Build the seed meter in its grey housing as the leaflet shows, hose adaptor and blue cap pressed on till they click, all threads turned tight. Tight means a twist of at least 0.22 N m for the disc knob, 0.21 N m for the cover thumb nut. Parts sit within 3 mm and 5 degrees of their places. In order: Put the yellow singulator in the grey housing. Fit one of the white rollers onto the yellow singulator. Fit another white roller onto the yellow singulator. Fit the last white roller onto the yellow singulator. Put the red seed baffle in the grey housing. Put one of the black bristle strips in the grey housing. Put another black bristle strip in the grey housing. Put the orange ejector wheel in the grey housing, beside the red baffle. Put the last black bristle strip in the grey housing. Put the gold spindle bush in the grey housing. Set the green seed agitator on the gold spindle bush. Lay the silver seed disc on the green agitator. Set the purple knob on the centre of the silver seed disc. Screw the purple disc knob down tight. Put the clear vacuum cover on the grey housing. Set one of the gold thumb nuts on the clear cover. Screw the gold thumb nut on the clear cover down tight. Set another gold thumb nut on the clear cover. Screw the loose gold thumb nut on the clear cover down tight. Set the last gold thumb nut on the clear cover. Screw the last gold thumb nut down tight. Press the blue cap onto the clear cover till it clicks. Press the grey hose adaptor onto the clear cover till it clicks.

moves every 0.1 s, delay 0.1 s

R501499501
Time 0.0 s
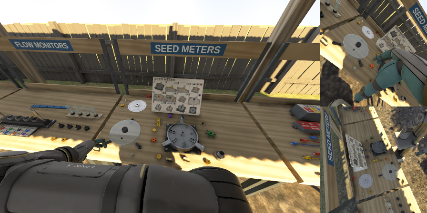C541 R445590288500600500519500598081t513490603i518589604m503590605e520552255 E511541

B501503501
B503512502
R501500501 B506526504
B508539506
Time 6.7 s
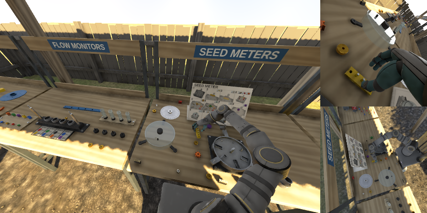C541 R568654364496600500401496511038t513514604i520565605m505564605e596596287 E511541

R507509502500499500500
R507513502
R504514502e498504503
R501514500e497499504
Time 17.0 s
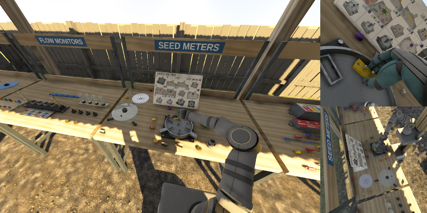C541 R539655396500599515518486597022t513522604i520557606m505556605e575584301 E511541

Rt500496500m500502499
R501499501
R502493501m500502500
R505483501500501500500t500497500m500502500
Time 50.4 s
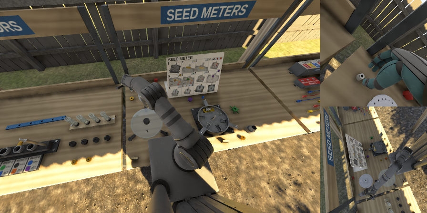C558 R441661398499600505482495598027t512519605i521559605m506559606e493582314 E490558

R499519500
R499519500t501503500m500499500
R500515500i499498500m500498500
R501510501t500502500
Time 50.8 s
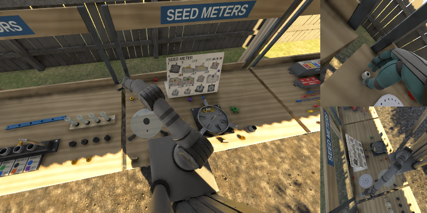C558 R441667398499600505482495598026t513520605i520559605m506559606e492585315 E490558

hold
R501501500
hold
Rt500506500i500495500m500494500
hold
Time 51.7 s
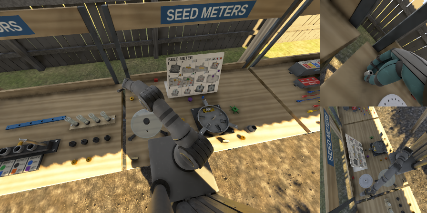C558 R441669398499600505482495598009t513528605i520550606m506549607e491587315 E490558

Rt500505498i500498499m499497498
Rt501510496i499497498m499494497
Rt501515495i499496498m499493497
Rt501512497
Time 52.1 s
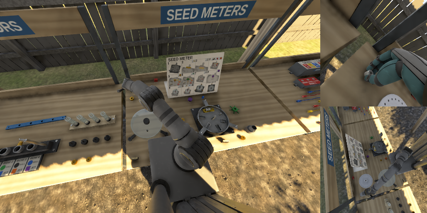C558 R441669398499600505482495598007t513529605i520549605m505548606e491587315 E490558

hold
Rt500510497
hold
hold
R501492500
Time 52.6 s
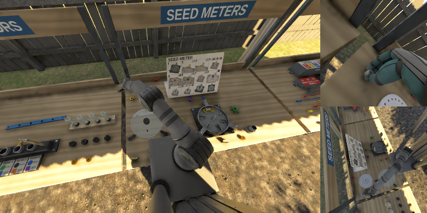C558 R441669398499600505482495598007t513530605i520549605m505548606e491587315 E490558

R501485500
R501481500
R501483500
hold
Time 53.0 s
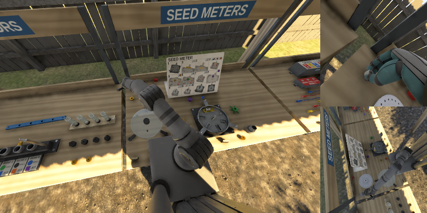C558 R441666398499600505482495598007t513530605i520549605m505548606e492585315 E490558

hold
hold
B499500500
R501499500 B491500500
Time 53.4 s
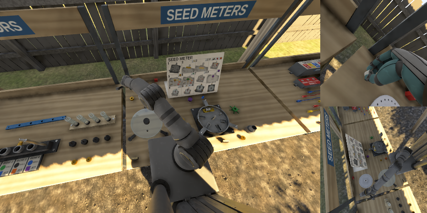C558 R441663398499600505482495598007t513530605i520549605m505548606e493583314 E490558

B479500500
B470500500
R502497497501500500500 B473500500
B486498500
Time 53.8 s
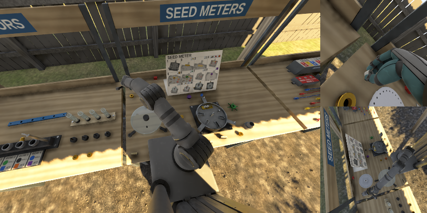C558 R441663398499600505482495598007t513530605i520549605m505548606e492583315 E490558

R501501503 B497488500
B502475500
Rt499510496m500495498 B501466500
B500470500
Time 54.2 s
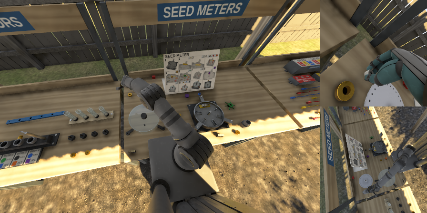C558 R441663398499600505482495598007t513530605i520549605m505548606e493583314 E490558

hold
hold
hold
hold
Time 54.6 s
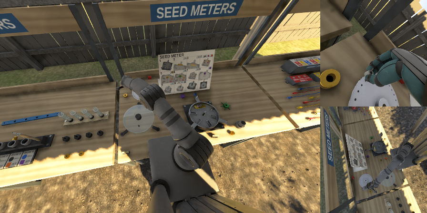C558 R441663398499600505482495598007t512530604i520549605m505549606e493583314 E490558

hold
hold
hold
R502498500500501500500
R509492498500505500500
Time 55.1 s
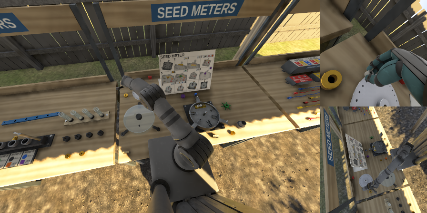C558 R441663398499600505483495598007t512530604i520549605m505549606e492583314 E490558

R519484494500511500500
R537475488500521500500
R555471484500530500500
R568477480500539500500
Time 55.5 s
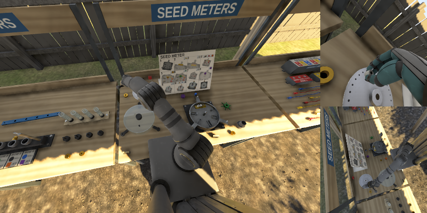C558 R451656394500600506503494600007t512530604i520549605m505549606e493574308 E490558

R576487478499543500500t501512496i499494498m500493497
R578495477499545500500t501513496i499493498
R579498477499545500500t501514495i499493497m500492496
R579500477500546499500
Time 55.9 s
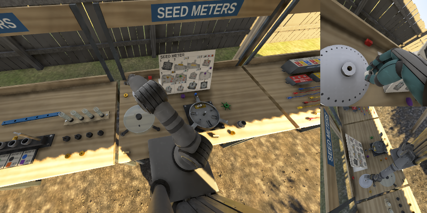C558 R477653387502600505552495586006t512530604i520548605m505548606e494566301 E490558

R579500477500546499500
R579500477499546499500i498494498m499493497
R579500478499545500500
R580500477499545500500
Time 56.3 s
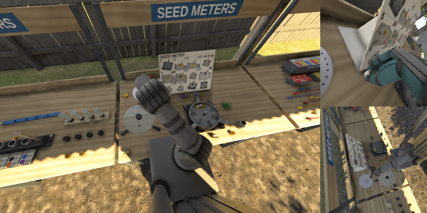C558 R504653379504600503588495547006t512530604i520549605m505548606e496563300 E490558

R579500478499545499500
R579500477499545499500
R579500477499545499500
R578500477500545500500
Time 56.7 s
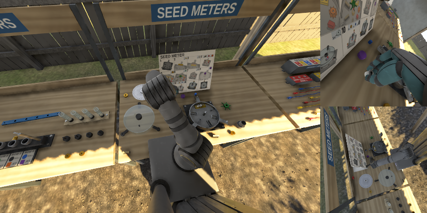C558 R527653372505600500600495502006t512530604i519549605m505548606e500562303 E490558

R578500477500545500500t502512496i499494498m500493497
R578500478500545500500t501509497i499495498m500494497
R578500478499544500500
R575500479500543500500t501510497
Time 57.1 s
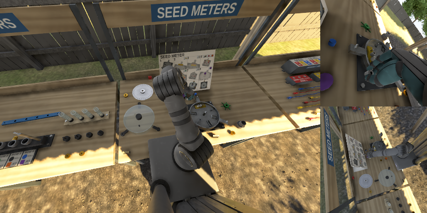C558 R554653364504600498586495450006t512530604i519549605m505548606e507564311 E490558

R570502479500540500500t501511497
R555506484500531499500t501513496i499494498
R538510488499522500500t501514495m500493497
R520509494500511500500t501515495i499493498
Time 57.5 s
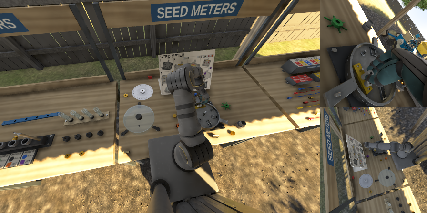C558 R576654357503600496556495417006t512529604i519549605m505548605e519569321 E490558

Rt501512496i499494498m500494498
Rt501510497i499495498m500495498
hold
hold
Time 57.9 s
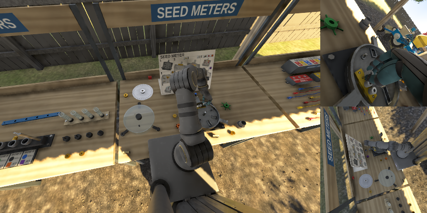C558 R579656356502600496550495414007t513530604i520549605m506549606e522572324 E490558

hold
hold
R499500501
hold
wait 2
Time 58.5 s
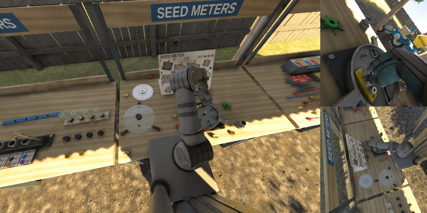C558 R579656356503600496550495414007t513529605i520549605m506549606e522572323 E490558

R500502498499500501500
R500505497
R500507497
R500508498
R500508499
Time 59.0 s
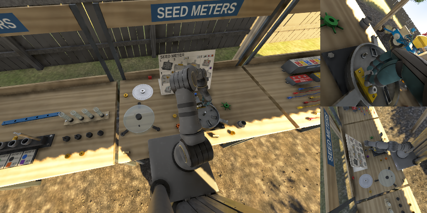C558 R579658355502600495551495414007t513529605i520549605m506549606e522573324 E490558

R500509500
R500508500
R500506500
hold
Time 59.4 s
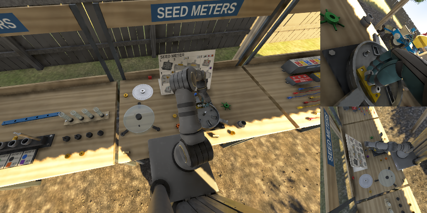C558 R579661355502600495551495414007t513529605i520549605m506549606e522574325 E490558

hold
hold
Rt500508498i499496499m500496498
Rt500503499i500499499m500499499
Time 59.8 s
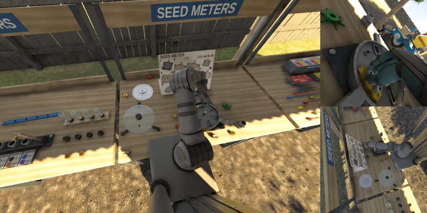C558 R579661355502600495551495414007t513529605i520549605m506548606e522574325 E490558

Rt500499500i500501500m500501500
Rt500499500i500501500m500501500
Rt500498500i500502500m500502500
Rt500498500i500503500m500503500
